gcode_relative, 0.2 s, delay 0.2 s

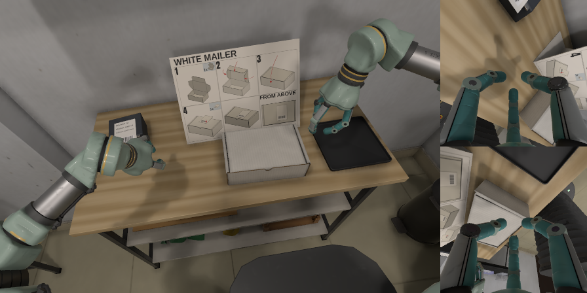R 526 -162 166, -9 28 -96, -100 0 9, 31, tips 0 -22 146, 21 12 146, -21 12 146. L 541 323 125, 51 -13 -85, 84 -11 52, 30, tips 0 23 146, 20 -12 146, -19 -11 147. Base. Camera 118 131 695, 60 -2 -80, -14 -99 -8

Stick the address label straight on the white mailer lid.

T1 G91 G1 X-0.2 Y0.4 Z0.2 A0.0 B0.0 C0.0 S17.3
T1 M100 (thumb) 0.0 2.5 0.0
T1 M100 (index) -2.2 -2.2 0.0
T1 M100 (middle) 2.3 -1.0 0.0
T2 G91 G1 X18.4 Y29.6 Z-9.2 A-2.7 B-4.4 C2.2 S30.1
